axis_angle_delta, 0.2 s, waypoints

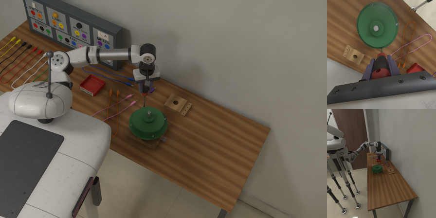R 673 -169 216, 0 0 -100, -58 81 0, 32. Base. Camera -461 -525 1569, 61 14 -78, 32 -94 8

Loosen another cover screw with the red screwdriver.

position: 0.1 -0.1 0.3; rotation: -0.58 -0.24 -0.78 0.7; gripper: 0.0
